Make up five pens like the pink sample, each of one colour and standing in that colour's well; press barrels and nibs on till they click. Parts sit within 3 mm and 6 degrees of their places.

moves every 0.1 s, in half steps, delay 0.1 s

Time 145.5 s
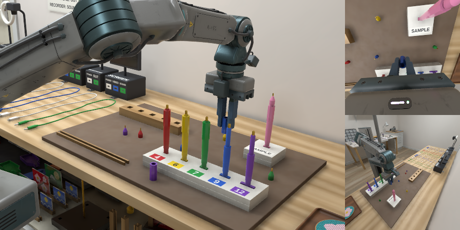C521 R536590480500600500577500436016e472522417

R497418435
R497422433
R496442426
R496468419
R496490430
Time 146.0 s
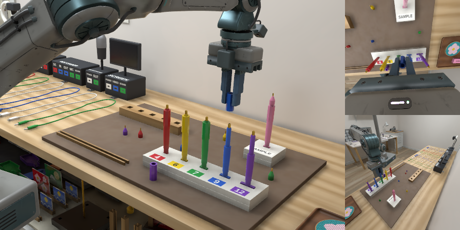C521 R536572461500600500577500436016e464514407

R497504450
R498506476500498500500
hold
R500500500500500500500
hold
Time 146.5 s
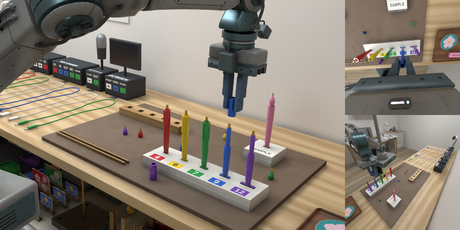C521 R535572452500600500577500436016e462514402

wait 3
R498502499
R497504497
R496506494
R496506494
R496508494
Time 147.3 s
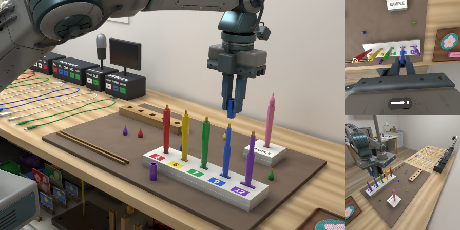C521 R535573451500600500577500436016e462514401

R495508496
R497508497
R500510500
R500512500
R499512502
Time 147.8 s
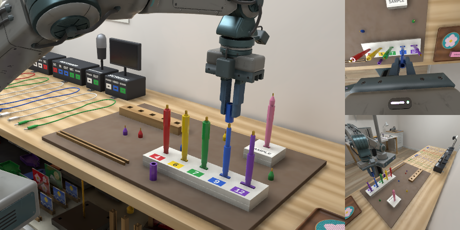C521 R534575450500600500577500436016e462514400

R500510500
R500512500
R500512500
R500512500
hold
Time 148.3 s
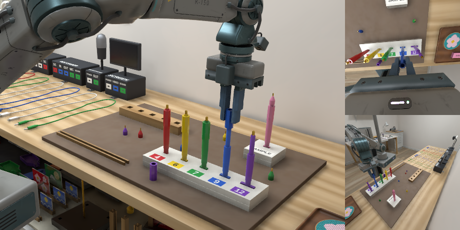C521 R534578450500600500577500436016e462515399

hold
hold
R500516500
R500532500
R500542500
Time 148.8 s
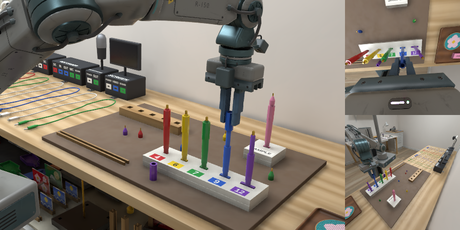C521 R534581451500600500577500436016e463517399

R500540500
R498528499
R498514499
R500504500
hold
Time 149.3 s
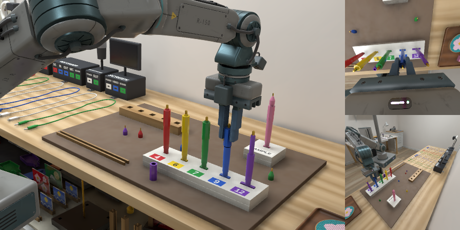C521 R534589450500600500577500436016e464519398

hold
hold
R500500500500500500518
hold
hold
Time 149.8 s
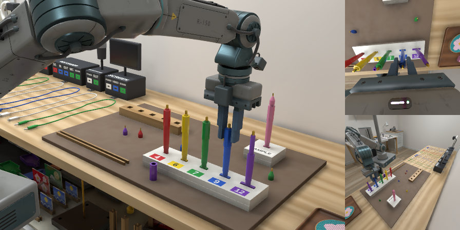C521 R534589450500600500577500436034e464519398

hold
R500486500
R500462500
R495434502
R486412503
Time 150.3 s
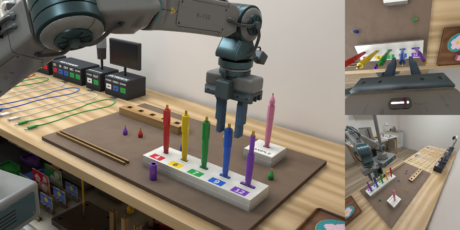C521 R534581451500600500577500436034e462516399

R466434506
R436496510
R419550512e458470476
R416572513
R420576515
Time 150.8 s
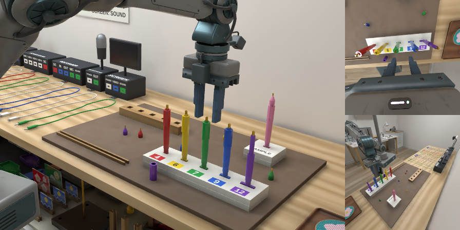C521 R518582453500600500577500436034e453508395

R420576513
R420574513
R422574514
R434564511
R450546509
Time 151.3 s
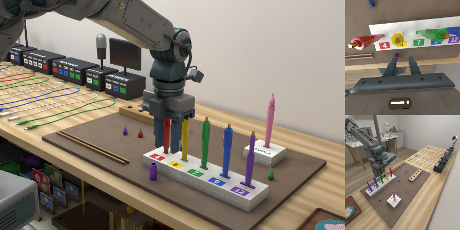C521 R498601457500600500577500436034e449505393

R470526506
R489512502
R498504499
hold
hold
R500510500
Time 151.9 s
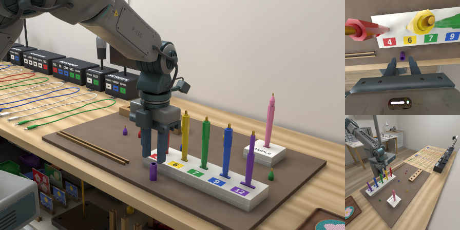C521 R494605457500600500577500437034e449505393

R500520500
R500528500
R499530502
R500528500
R500522500
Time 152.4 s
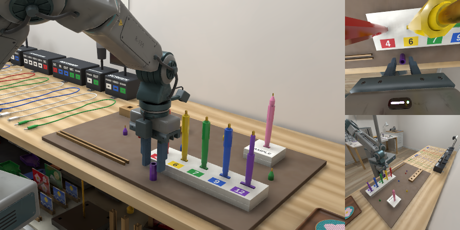C521 R494612458500600500577500437034e452508394

R500514500
R500508500
hold
hold
R499500502500500500466
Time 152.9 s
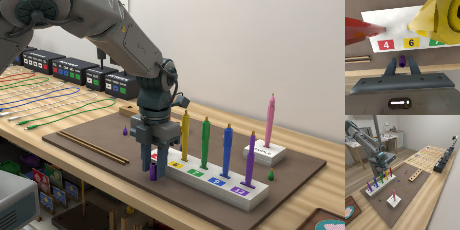C521 R494614457500600500577500437034e453509394

hold
hold
hold
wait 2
R508480496
R517458494
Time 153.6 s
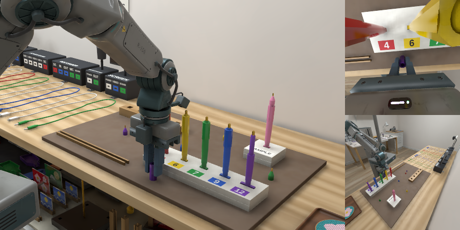C521 R494613457500600500577500437016e453509394

R536436490
R552426487
R564424483
R569430481
R572432480
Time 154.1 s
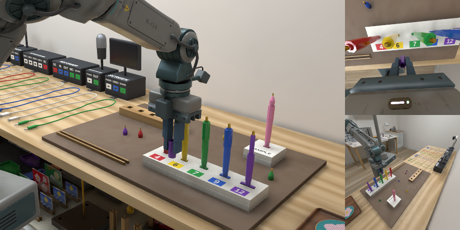C521 R508594454500600500577500436016e451507392

R574432481
R574432481
R572434480
R574436481
R576440479
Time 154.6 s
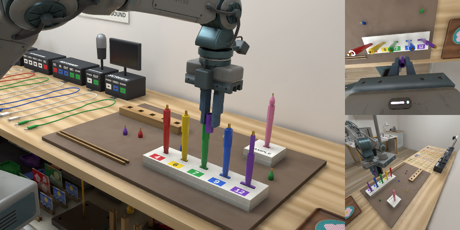C521 R527576448500600500577501436016e456511396

R581460477
R581482477
R566500482
R547506488
R524506494
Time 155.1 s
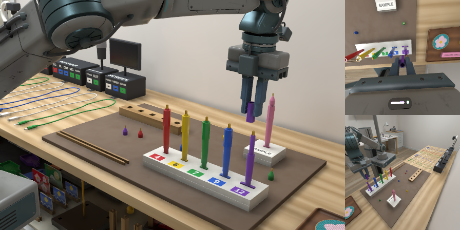C521 R545572443499600500577501436016e467519404

hold
R500500500
hold
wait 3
R498500499
R495502496
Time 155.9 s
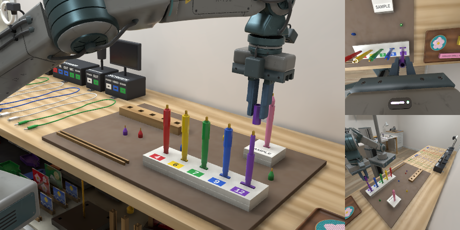C521 R546572443500600500577500436016e467520404

R495504492
R495506492499500502500
R496508494
R497510497
R499510497
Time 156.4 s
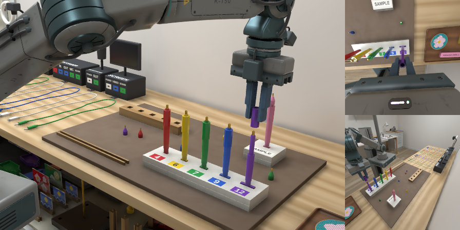C521 R545574441499600499577500436016e467520403

R499510497
R500510500
R500510500
R499512502
R497512501
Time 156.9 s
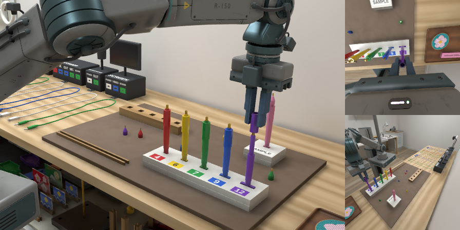C521 R545576441499600499577500436016e467521402

R500512500
R500512500
R500510500
hold
hold
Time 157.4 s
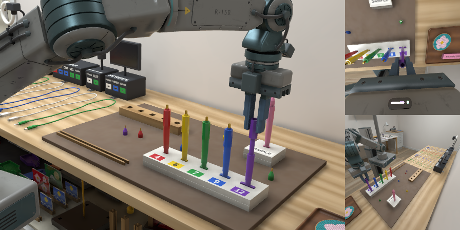C521 R545579441499600499577500436016e467521401

R500502500
R500514500
R500530500
R500538500
R500538500
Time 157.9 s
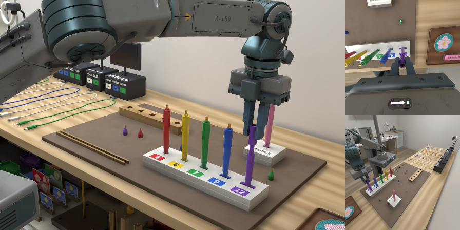C521 R545585441499600499577501436016e468523400

R500528500
R501516498
hold
hold
R499500502
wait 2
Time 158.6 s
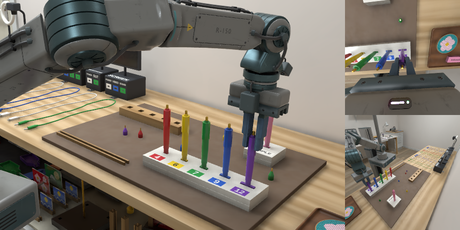C521 R545589441499600499577500436016e468525399

hold
R500500500500500500518
hold
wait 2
R498488499
R498466499
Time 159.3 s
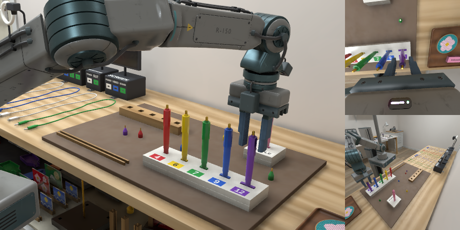C521 R545589441499600499577500436034e468524399

R496438505
R491416512
R476428529
R454466555
R438502573
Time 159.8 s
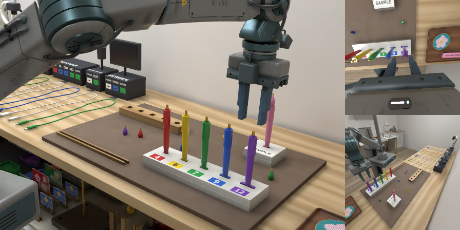C521 R542573445499600500577500436034e465517403

R434520578
R435528576
R435530576500500500500
R434532578
R436532579
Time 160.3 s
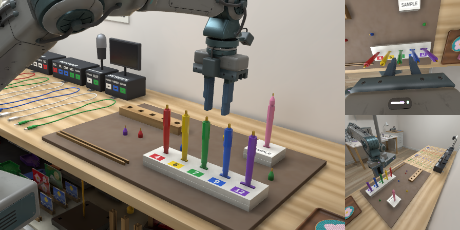C521 R524579466499600499577500436034e461511406

R437536577
R438540573
R438542573
R440544574
R440544574
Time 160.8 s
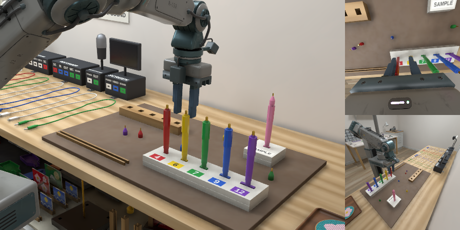C521 R508589486499600499577500436034e463510415

R440542574501500498500
R438542573
R438542573
R441542572502500501500
R442542570
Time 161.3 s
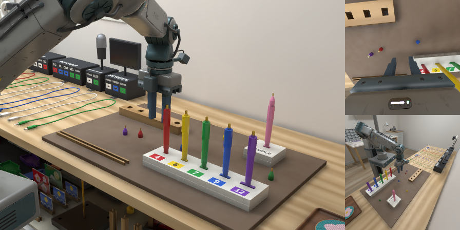C521 R492601505500600499577499436034e466512428

R450536560
R464526544
R478514526
R489506511
hold
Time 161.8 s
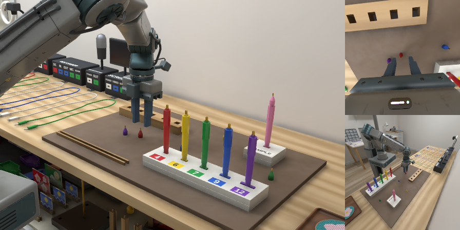C521 R481608517500600500577500436034e467514438

hold
hold
R500510500e498498506
R499522502
R499532502
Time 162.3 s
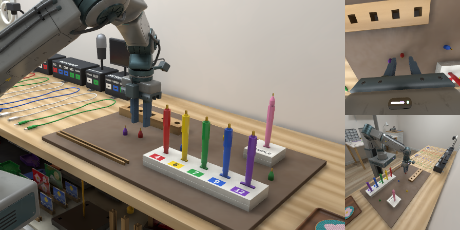C521 R481609517500600500577500436034e467514439

R500534500
R500530500
R499522502
R500514500
R503508499
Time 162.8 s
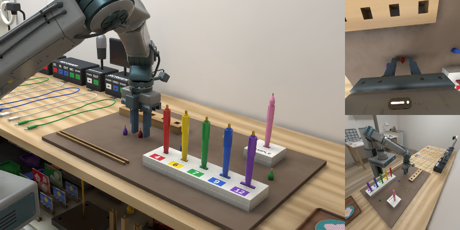C521 R481617518500600500577500436034e469518440

hold
hold
R500500500500500500466
hold
hold
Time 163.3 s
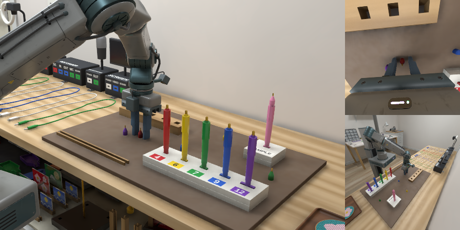C521 R481618518500600500577500436012e470518440

hold
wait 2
R503478493
R509454482
R515432465
R521420455
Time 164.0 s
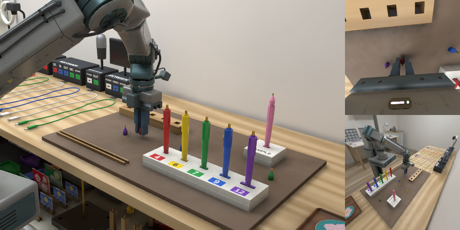C521 R483609514500600500577500436012e467514435

R526416448
R529416445
R530418443
R529418440
R529418440
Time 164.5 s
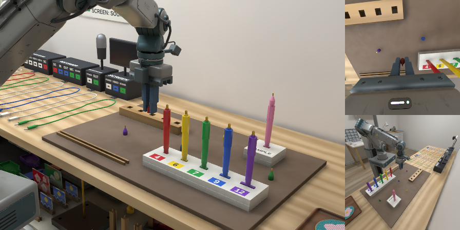C521 R490589501500600500577500436012e458504420

R531424439
R536444432
R538468427
R532492437
R521506455
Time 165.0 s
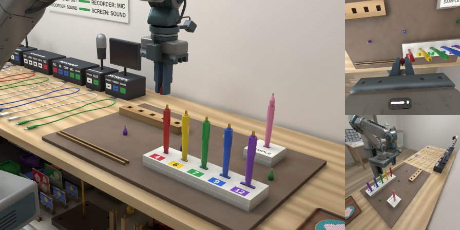C521 R499574483500600500577500436012e452501409

R510508478
hold
hold
hold
hold
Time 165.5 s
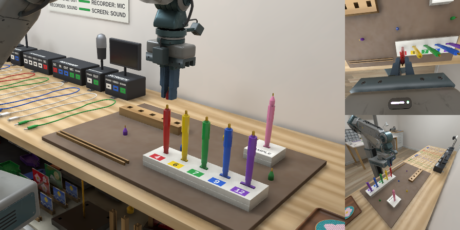C521 R501575479500600500577500436012e452501407

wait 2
R501502498
R497504497
R498508495
R497510497
R499512497
R498512499
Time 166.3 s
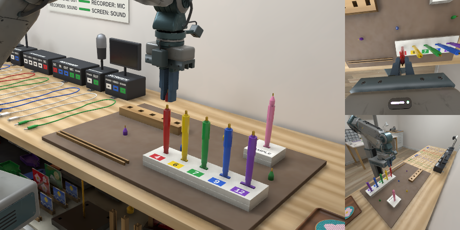C521 R501577478500600500577500436012e452502407

R498512499
R500512500
R500510500
R500506500
hold
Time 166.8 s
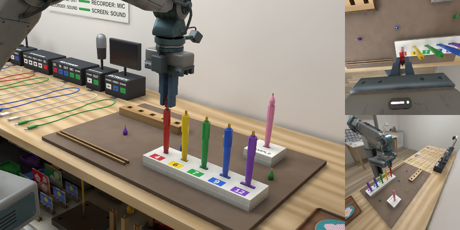C521 R501580478500600500577500436012e453502406

hold
R500506500
R500514500
R500516500
R500520500
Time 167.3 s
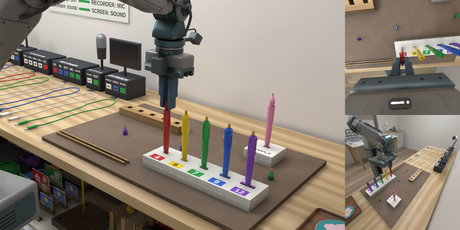C521 R500581478500600500577500436012e453503406

R500520500
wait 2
R501512498
R501504498
R500502500
R500502500500500500522
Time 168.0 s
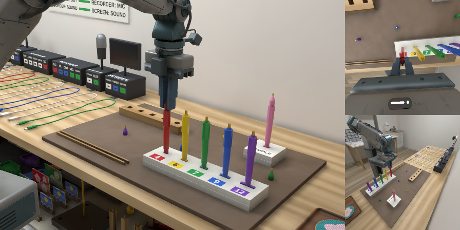C521 R501581478500600500577500436012e453503406

hold
hold
hold
R500496500
R500478500
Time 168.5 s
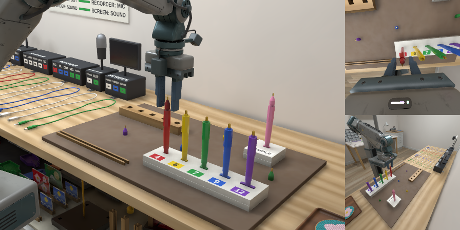C521 R501581478500600500577500436034e453503406

R501454503
R508430507
R517426517
R536468535
R553520552
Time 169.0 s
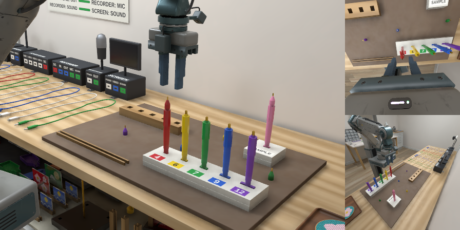C521 R504568482500600500577500436034e453501411

R564556558
R560564557
R556566555
R558568556
R559568554
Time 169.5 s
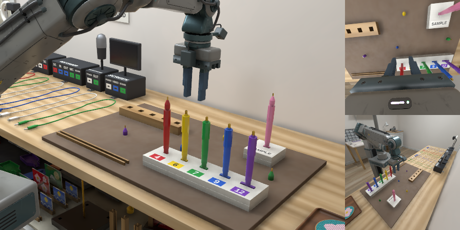C521 R520584497499600500577500436034e469516426

R557566553
R556566555
R558566556
R557564553
R554560550
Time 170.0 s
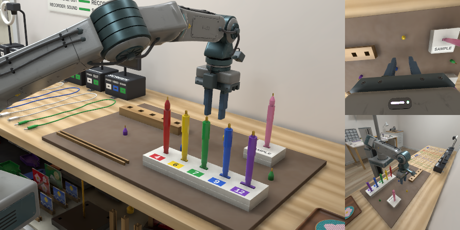C521 R535601511499600500577500436034e478535444

R541548539
R528532528
R515516512
R505506504
hold
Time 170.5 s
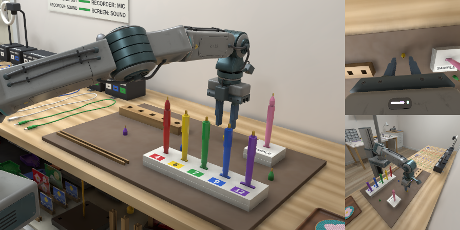C521 R541608517500600500577500436034e480545455

hold
R503510499
R503522499
R503532499
R503532499
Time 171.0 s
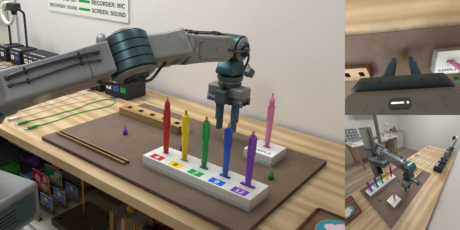C521 R542612517500600500577500436034e480546454

R501530498
R500524500
R500514500
R500506500
R500502500
